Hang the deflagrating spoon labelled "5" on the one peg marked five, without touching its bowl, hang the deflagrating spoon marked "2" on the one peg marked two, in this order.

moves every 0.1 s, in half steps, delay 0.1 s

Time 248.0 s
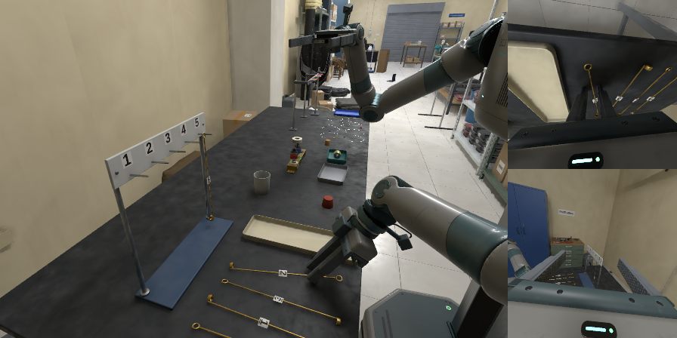C526 R541506471431507428428501570128e629572540 L531629367446584507486500401024e583550281

L502498500500500500476
L502498500
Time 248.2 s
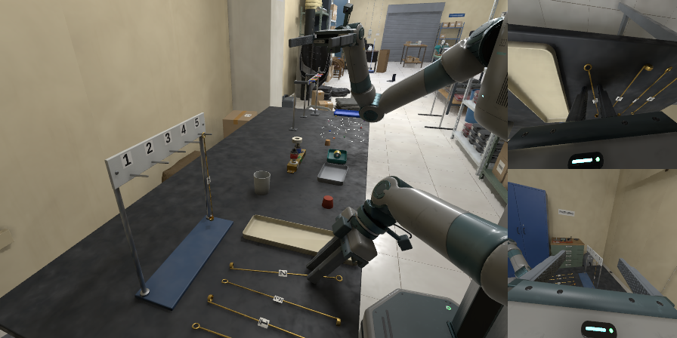C526 R541506471431507428428501570128e629572540 L531629367446584508486500401024e583550281

hold
hold
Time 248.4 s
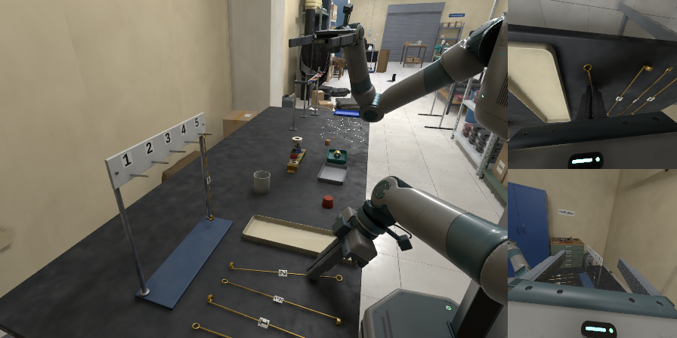C526 R541506471431507428428501570128e629572540 L531629367446584508486500401002e583550281

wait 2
L502492500
L500482500502498500500
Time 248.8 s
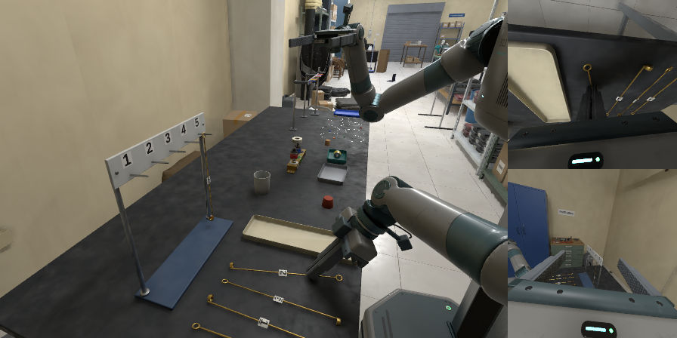C526 R541506471431507428428501570128e629572540 L531629367446584508486500401002e583550281

L494462499506494499500
L484442498513486495500
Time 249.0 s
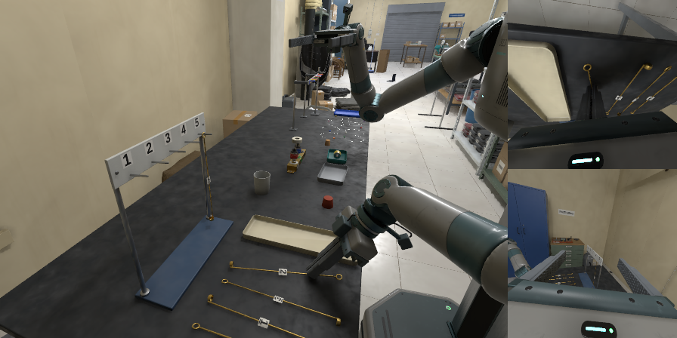C526 R541506471431507428428501570128e629572540 L531627367446584508487500401002e583550281

L468418499525472491500
L454400499537460488500e492444479
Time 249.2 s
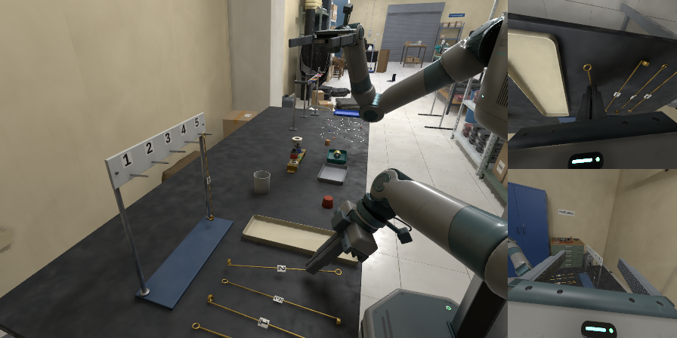C526 R541506471431507428428501570128e629572540 L529623367446584509491504401002e583548280

L440388498550450485500
L430384497556444482500
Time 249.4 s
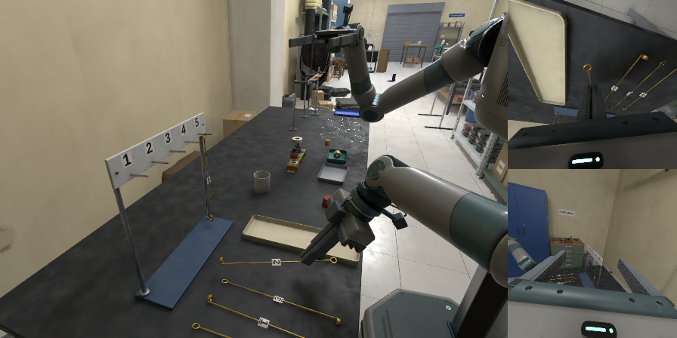C526 R541506471431507428428501570128e629572540 L525615366448585511503515401001e582544278

L426386496560440480500
L426388498562438480500
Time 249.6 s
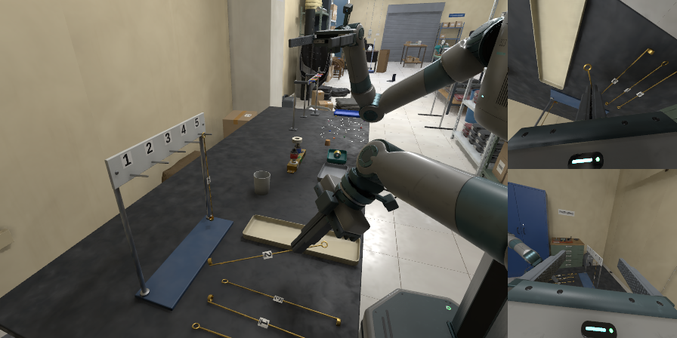C526 R541506471431507428428501570128e629572540 L519606366451585517520530407001e582539276

L426394498562436480500
L426400500564436480500
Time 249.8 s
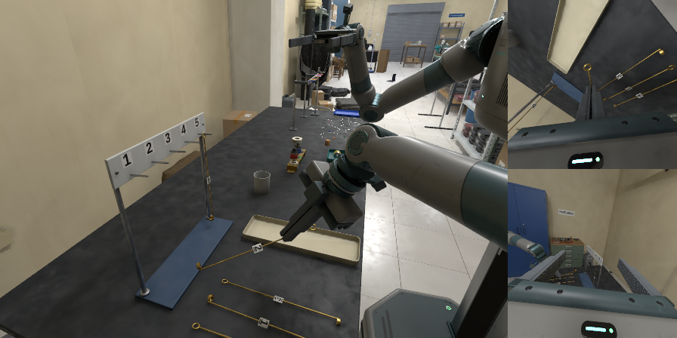C526 R541506471431507428428501570128e629572540 L513597366452585523538544418001e583535274

L426408500564436480500
L426416500562436480500
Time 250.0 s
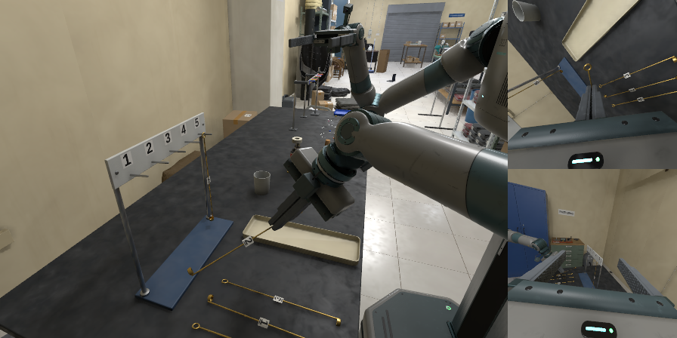C526 R541506471431507428428501570128e629572540 L507589366452583529554554436001e583533273

L425424502562436480500
L425432502562436480500
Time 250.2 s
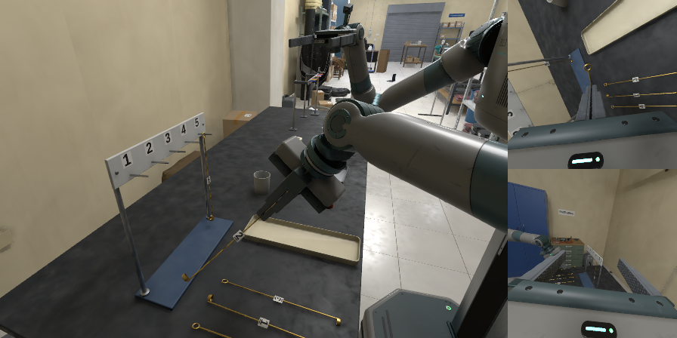C526 R541506471431507428428501570128e629572540 L501582366451580535568560457001e583531273

L427442505562436480500
L427450505562436480500
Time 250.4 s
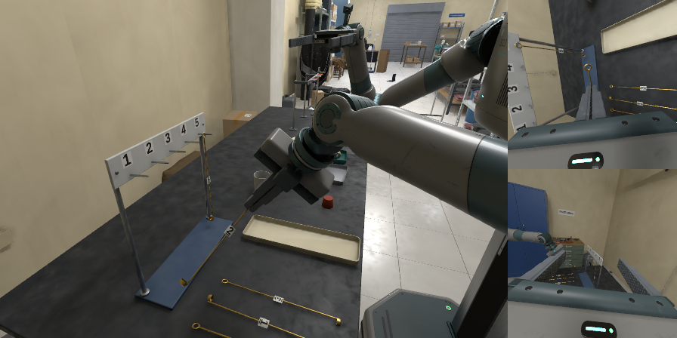C526 R541506471431507428428501570128e629572540 L494577366449576540577561481001e583531273

L427460505562436480500
L427466507562434480500e486522519
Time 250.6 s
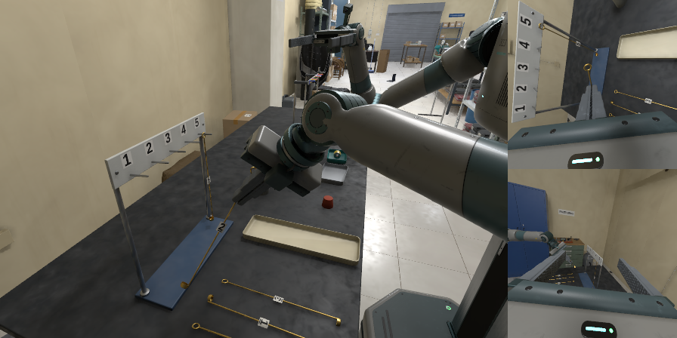C526 R541506471431507428428501570128e629572540 L488573366446572543582557506001e582533274

L427474507562434480500e483530524
L429482507562434480500
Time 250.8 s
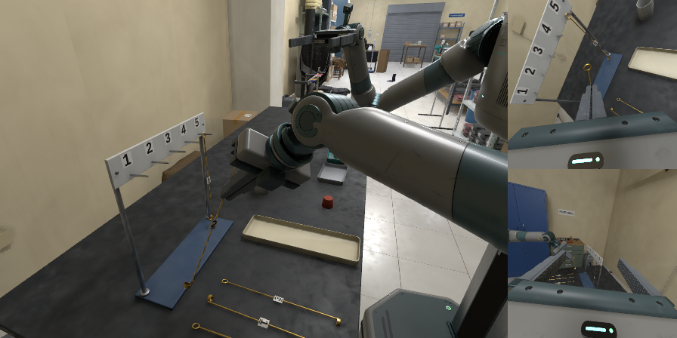C526 R541506471431507428428501570128e629572540 L482571367442568546581549531001e581535275

L429492509562436480500
L429500509560436482500
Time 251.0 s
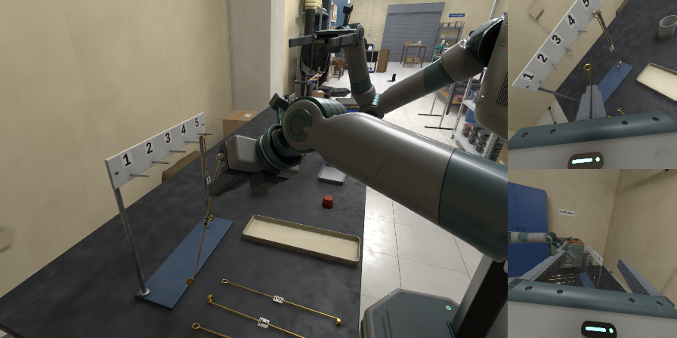C526 R541506471431507428428501570128e629572540 L476570367438563546576537553001e580537277

L433504509556440484500
L441508508550448485500
